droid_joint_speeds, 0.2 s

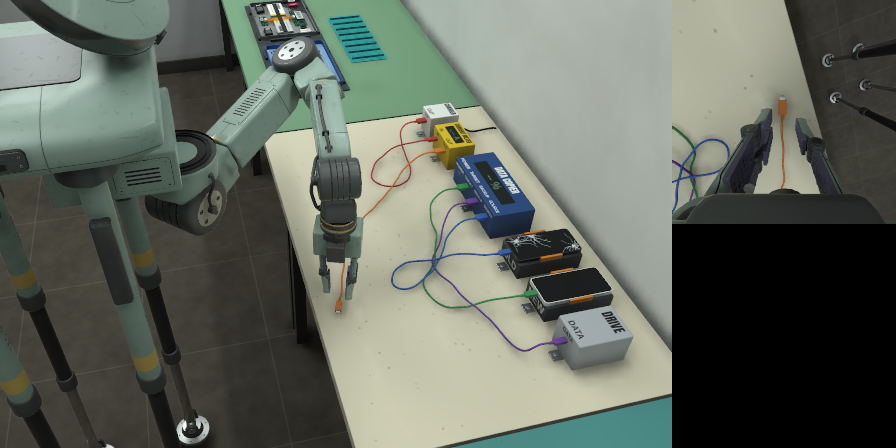R joints -46 107 74 142 -112 -86 13, 475 -140 52, 0 0 -100, -94 34 0, 30. Torso joints 577. Base. Camera 256 -994 972, 18 73 -66, 97 -24 0

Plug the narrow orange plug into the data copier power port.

[0.06, -0.08, 0.26, 0.04, 0.25, 0.10, -0.05, 0.75, 0.000, 0.000, 0.000, 0.00]
